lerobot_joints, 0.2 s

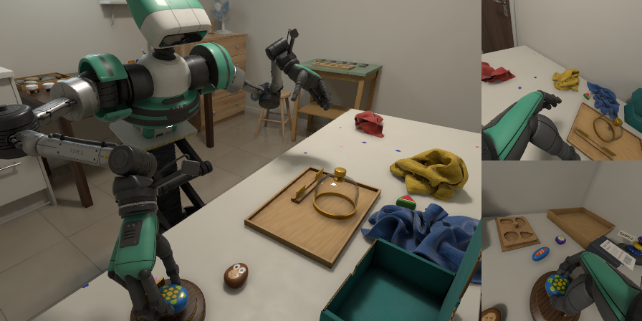R joints 102 63 -84 88 51 -68 92, 693 -397 59, 27 19 -94, 60 -80 1, 38, tips 15 18 125, 24 70 125, 6 71 125, -10 43 56, -22 42 51. L joints 39 57 7 139 51 -95 109, 521 256 207, 52 -57 -64, -62 -76 18, 96, tips 15 12 123, 21 -106 124, 4 -106 125, -13 -107 122, -28 -104 102. Torso joints 112. Base. Camera 1000 -544 469, -62 63 -46, 71 70 0
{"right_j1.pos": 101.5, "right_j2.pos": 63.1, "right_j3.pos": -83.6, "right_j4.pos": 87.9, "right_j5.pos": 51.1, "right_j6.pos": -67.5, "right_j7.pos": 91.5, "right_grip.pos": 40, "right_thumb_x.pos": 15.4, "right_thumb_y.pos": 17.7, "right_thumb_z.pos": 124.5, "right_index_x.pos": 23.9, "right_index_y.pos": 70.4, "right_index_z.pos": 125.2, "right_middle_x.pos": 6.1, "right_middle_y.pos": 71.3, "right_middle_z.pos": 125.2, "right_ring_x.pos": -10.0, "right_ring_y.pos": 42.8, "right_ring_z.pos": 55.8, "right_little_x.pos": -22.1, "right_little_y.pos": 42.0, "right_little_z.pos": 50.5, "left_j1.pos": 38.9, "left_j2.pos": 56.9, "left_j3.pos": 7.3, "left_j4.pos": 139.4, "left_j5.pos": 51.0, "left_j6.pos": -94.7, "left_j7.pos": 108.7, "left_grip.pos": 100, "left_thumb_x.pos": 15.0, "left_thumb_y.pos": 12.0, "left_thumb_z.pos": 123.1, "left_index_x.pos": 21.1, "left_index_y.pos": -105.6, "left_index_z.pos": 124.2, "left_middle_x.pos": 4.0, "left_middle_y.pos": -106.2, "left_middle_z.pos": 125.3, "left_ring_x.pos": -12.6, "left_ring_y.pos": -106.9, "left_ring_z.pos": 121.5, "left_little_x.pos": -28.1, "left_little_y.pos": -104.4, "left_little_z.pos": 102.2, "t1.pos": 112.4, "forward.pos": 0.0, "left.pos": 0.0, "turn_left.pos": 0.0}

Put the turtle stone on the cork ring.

{"right_j1.pos": 101.4, "right_j2.pos": 63.0, "right_j3.pos": -83.7, "right_j4.pos": 87.8, "right_j5.pos": 51.0, "right_j6.pos": -67.4, "right_j7.pos": 91.6, "right_grip.pos": 41, "right_thumb_x.pos": 15.5, "right_thumb_y.pos": 16.7, "right_thumb_z.pos": 124.5, "right_index_x.pos": 23.7, "right_index_y.pos": 71.3, "right_index_z.pos": 125.2, "right_middle_x.pos": 6.1, "right_middle_y.pos": 72.3, "right_middle_z.pos": 125.2, "right_ring_x.pos": -10.0, "right_ring_y.pos": 42.4, "right_ring_z.pos": 55.8, "right_little_x.pos": -21.5, "right_little_y.pos": 41.6, "right_little_z.pos": 50.8, "left_j1.pos": 39.1, "left_j2.pos": 57.0, "left_j3.pos": 7.1, "left_j4.pos": 139.3, "left_j5.pos": 51.0, "left_j6.pos": -94.7, "left_j7.pos": 108.7, "left_grip.pos": 100, "left_thumb_x.pos": 15.0, "left_thumb_y.pos": 12.0, "left_thumb_z.pos": 123.1, "left_index_x.pos": 21.1, "left_index_y.pos": -105.6, "left_index_z.pos": 124.2, "left_middle_x.pos": 4.0, "left_middle_y.pos": -106.2, "left_middle_z.pos": 125.3, "left_ring_x.pos": -12.6, "left_ring_y.pos": -106.9, "left_ring_z.pos": 121.5, "left_little_x.pos": -28.1, "left_little_y.pos": -104.4, "left_little_z.pos": 102.2, "t1.pos": 112.2, "forward.pos": 0.0, "left.pos": 0.0, "turn_left.pos": 0.0}
